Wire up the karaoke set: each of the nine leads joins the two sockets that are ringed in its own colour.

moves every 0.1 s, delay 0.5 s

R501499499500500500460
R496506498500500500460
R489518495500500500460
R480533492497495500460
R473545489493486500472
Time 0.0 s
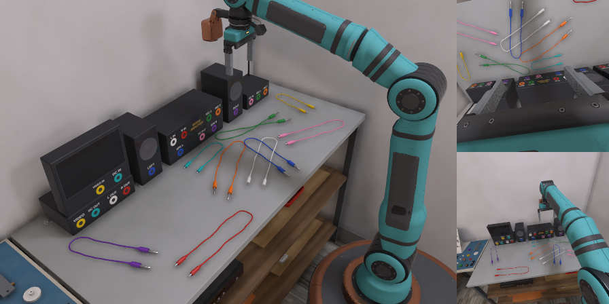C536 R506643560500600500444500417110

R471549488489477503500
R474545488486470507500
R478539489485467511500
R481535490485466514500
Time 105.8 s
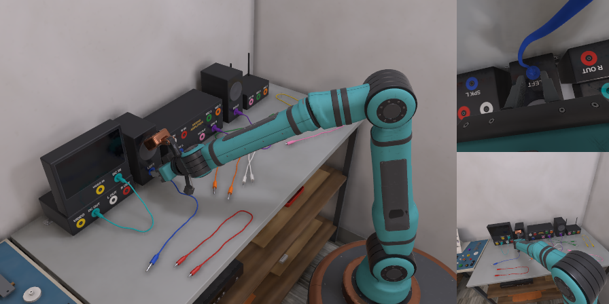C536 R435721528434556550440500420029

R504498459501479479500
R504499459500477479500
R504500458498474480500
R503501458497472482500
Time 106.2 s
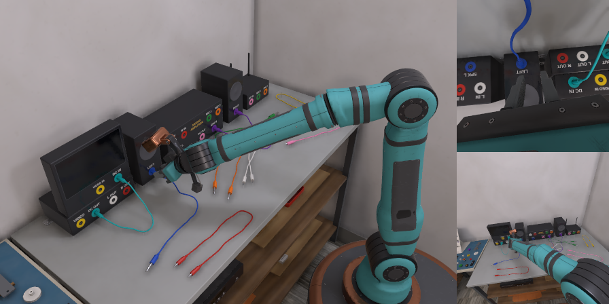C536 R440712514436562545451511414029

R503501458495469484500
R503501459493468486500
R504500459491466488500
R504500459490465491500
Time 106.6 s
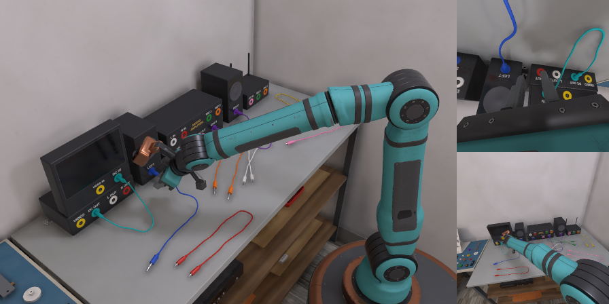C536 R441712501443576532476522405029

R504500459488463495500
R504500459487463498500
R504500460486463502500
R504500460485464505500
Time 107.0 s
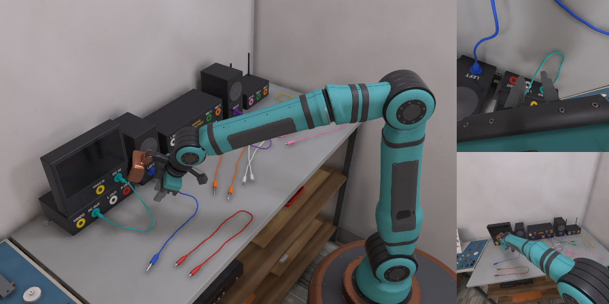C536 R442712487451587510513518403029

R504500460484465508500
R505501460483466511500
R505504457484470512500
R505507456485474511500
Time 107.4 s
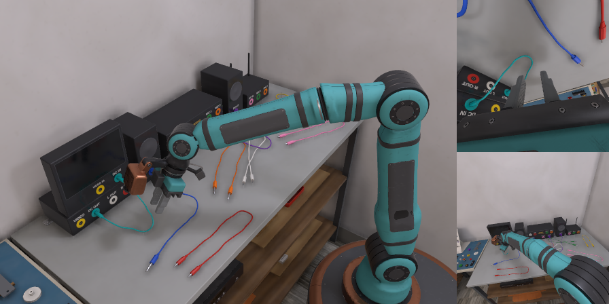C536 R443713473459589480552505415029

R504514462490482507500
R503518472494489503500
R503516485497494501500
hold
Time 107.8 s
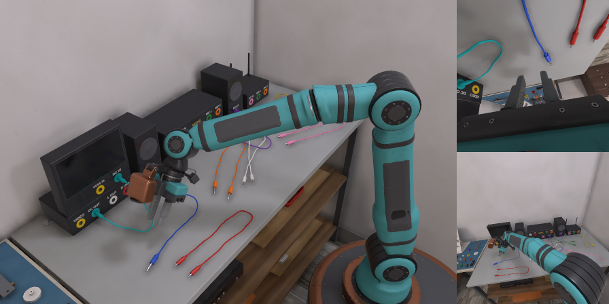C536 R444713460465580451581499441029

hold
hold
R501499500
hold
